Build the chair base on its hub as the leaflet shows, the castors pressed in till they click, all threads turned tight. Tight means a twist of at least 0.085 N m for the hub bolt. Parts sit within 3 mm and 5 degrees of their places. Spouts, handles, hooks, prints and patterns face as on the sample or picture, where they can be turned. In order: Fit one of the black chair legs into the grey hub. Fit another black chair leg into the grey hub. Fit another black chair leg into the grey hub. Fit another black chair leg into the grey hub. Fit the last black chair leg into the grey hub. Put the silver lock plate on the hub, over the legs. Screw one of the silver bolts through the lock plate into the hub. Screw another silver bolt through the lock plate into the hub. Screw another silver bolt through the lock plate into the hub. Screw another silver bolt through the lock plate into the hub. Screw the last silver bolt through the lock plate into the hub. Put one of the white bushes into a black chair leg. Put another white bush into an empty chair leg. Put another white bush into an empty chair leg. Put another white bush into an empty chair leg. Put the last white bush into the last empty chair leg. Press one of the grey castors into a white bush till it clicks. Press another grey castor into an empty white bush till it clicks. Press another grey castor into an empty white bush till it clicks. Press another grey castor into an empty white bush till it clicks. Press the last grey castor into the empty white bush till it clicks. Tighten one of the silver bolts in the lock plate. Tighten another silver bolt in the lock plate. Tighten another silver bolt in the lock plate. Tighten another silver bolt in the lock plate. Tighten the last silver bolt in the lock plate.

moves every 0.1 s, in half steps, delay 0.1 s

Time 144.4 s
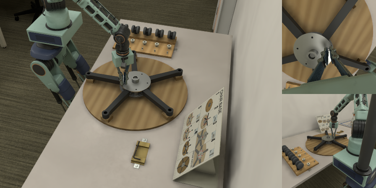C544 R481760541500600500406500466008e416635562

R499500502500594500500
R499500502500604500500
R499500502500608500500
R499500502500610500500
R499500502500612500500
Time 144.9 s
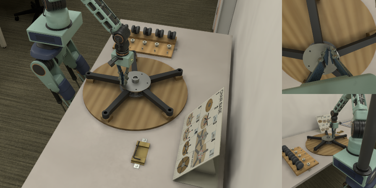C544 R481760540501600500413501550008e421632569

R499500502502610501500
R499500502502610501500
R499500502502610501500
R501500503502610501500e523496524
R501500503501612503500
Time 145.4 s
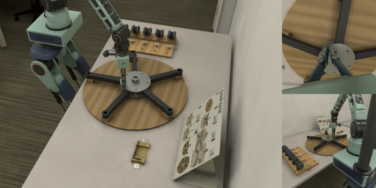C544 R481760540501600500500500600008e429629577

R501500503502610501500
R501500503502610501500
R500500504502610501500
R500500504502610501500
R500500504502610501500
